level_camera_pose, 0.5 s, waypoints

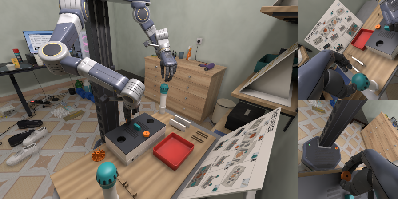R -85 422 556, 0 100 0, -19 0 98, 19, tips 16 28 124, 24 61 126, 7 63 125, -10 40 61, -21 40 55. L 100 278 765, 0 100 0, -37 0 93, 36, tips 15 -21 125, 24 -72 125, 6 -72 126, -10 -41 66, -22 -39 59. Base. Camera 529, 2 48 88, 100 -4 0
R479606389500600500481500598019t500500500i500500500m500500500r500500500l500500500 L525570441500600500463500593036t500500500i500500500m500500500r500500500l500500500 B500500500

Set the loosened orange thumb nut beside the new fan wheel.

R479605389500600500449499586004t501517495i498489496m500492497r500501496l500501497 L525570441500600500463500593035t501500500m500501500l501500500
